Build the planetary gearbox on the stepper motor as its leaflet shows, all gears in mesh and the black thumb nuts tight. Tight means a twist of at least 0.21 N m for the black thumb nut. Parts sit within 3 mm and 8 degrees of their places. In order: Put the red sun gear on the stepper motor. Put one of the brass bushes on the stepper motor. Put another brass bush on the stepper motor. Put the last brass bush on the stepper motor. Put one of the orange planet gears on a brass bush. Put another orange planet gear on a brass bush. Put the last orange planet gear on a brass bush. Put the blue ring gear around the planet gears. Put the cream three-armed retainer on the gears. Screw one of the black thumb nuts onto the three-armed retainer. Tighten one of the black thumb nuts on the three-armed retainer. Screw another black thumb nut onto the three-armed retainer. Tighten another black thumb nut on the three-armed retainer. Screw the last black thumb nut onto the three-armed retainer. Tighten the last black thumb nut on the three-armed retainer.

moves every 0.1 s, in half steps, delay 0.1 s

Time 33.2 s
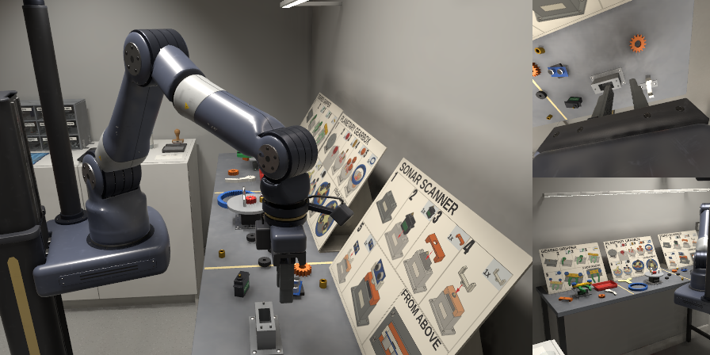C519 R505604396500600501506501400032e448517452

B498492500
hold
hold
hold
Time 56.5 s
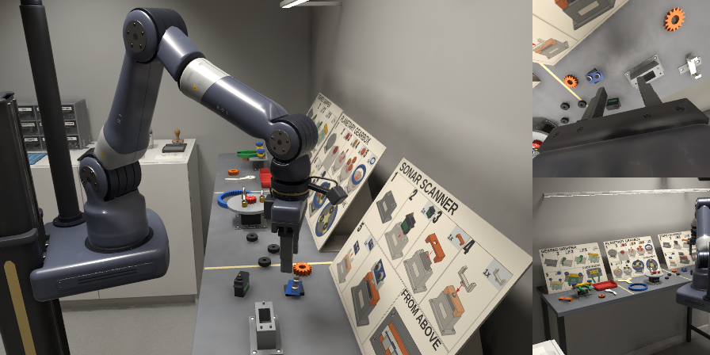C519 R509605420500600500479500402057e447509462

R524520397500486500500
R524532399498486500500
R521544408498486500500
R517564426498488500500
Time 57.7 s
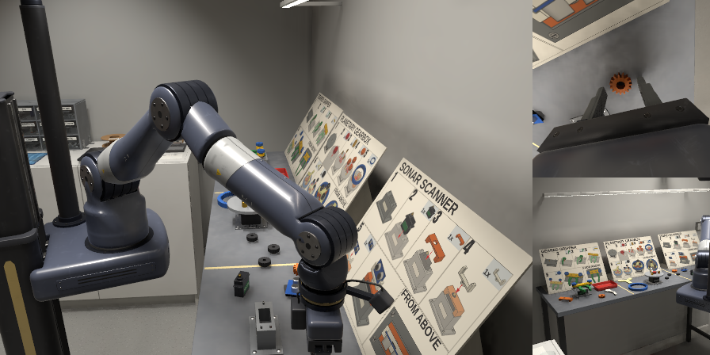C519 R518631383500600500497500400057e462538437

R498500501
hold
hold
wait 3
R497496503
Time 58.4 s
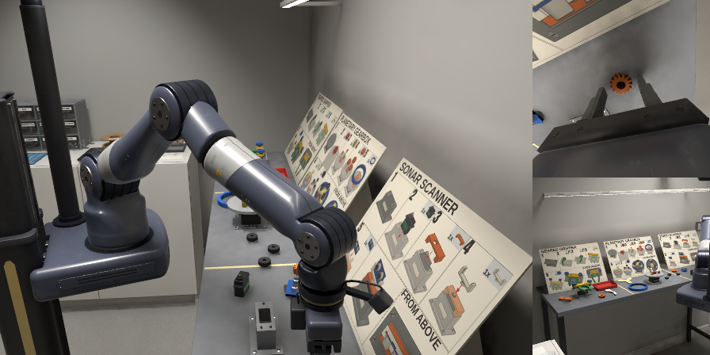C519 R518631384500600500497500400057e462538437

hold
hold
hold
R500510502
R499520504500500500491
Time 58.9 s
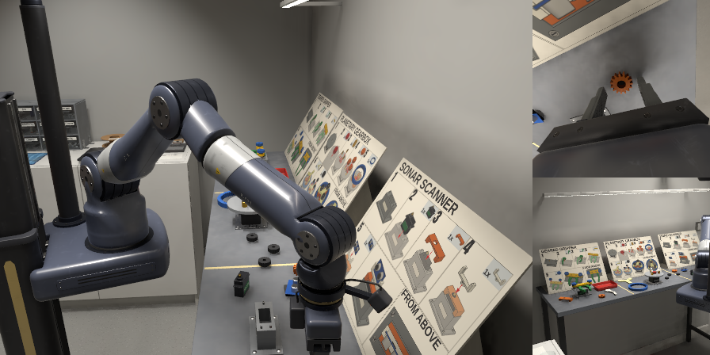C519 R517631384500600500497500400057e461537437

R499522504
R498512501
R498506501
hold
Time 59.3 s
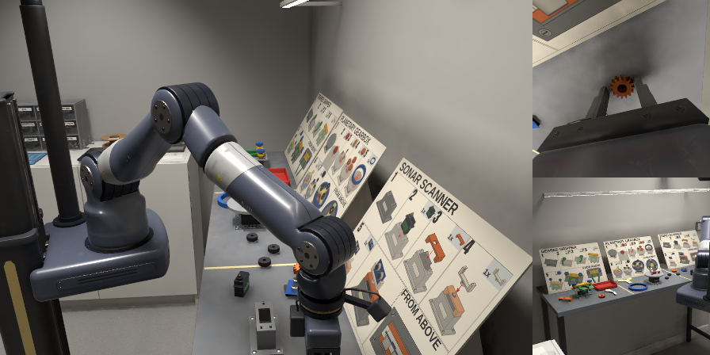C519 R517635384500600501497501400048e462539436

hold
R500496500498500500484
hold
R500498502
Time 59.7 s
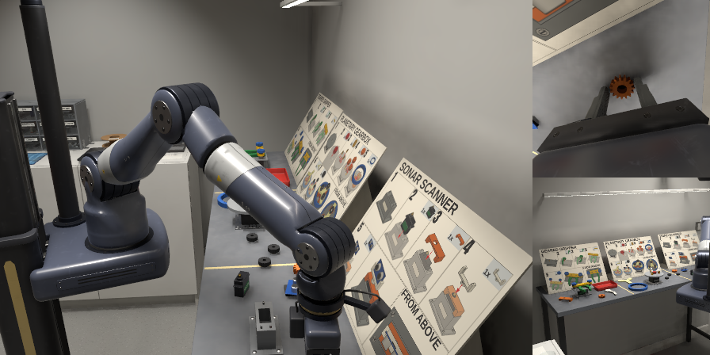C519 R517635384500600500497500400044e462539436

hold
hold
hold
R498478501
R497454503
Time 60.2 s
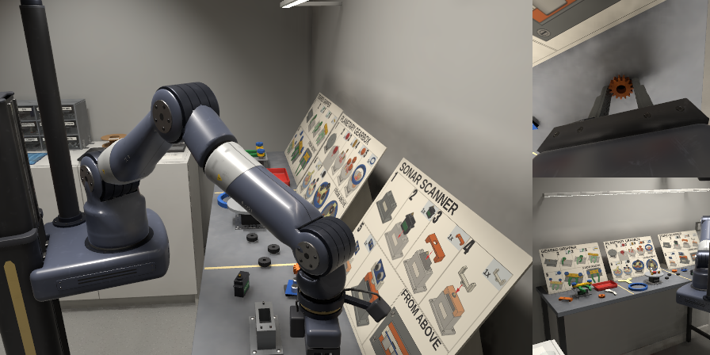C519 R517635384500600500497500400040e462539436

R497426514
R495414528
R492410547502498500500
R489422565502496500500
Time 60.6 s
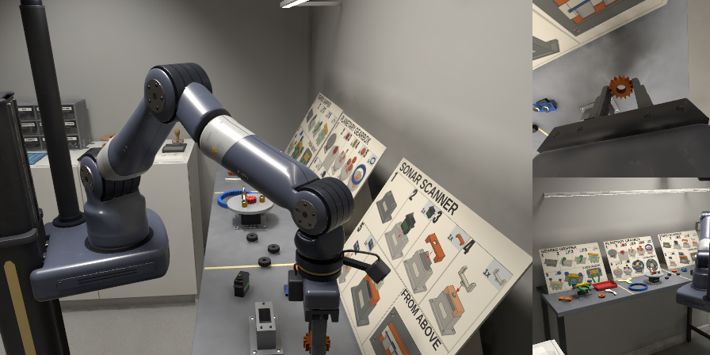C519 R517617390500600500497500400040e458528443

R487438583500496500500
R484452593500496500500
R483468599500496500500
R482480601502496500500
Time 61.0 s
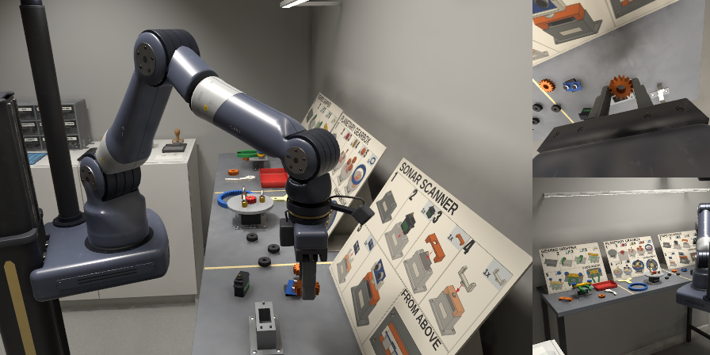C519 R514606406500600500500500400040e453517453

R482488603502496500500
R482494601500496500500
R482496603500494500500
R483498605
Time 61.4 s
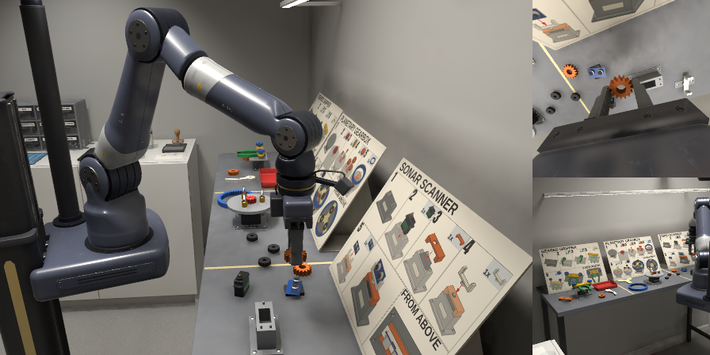C519 R510605428500600499503499400040e447507465

R484498603502496500500
R484500603502496500500
R481498605502496500500
R482498601500496500500
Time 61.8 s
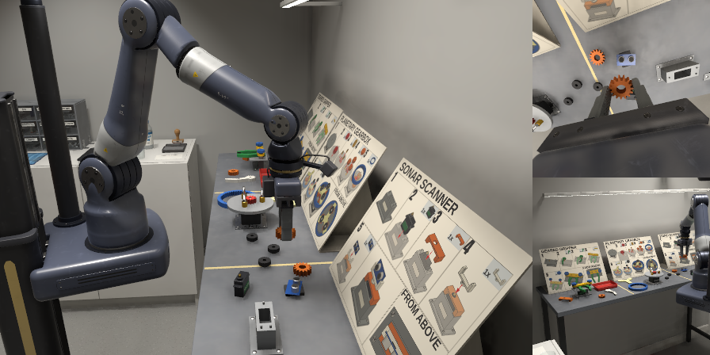C519 R507604454500600500507500400040e439501478

R482498603500494500500
R484500601
R484500601502496500500
R482500601502496500500
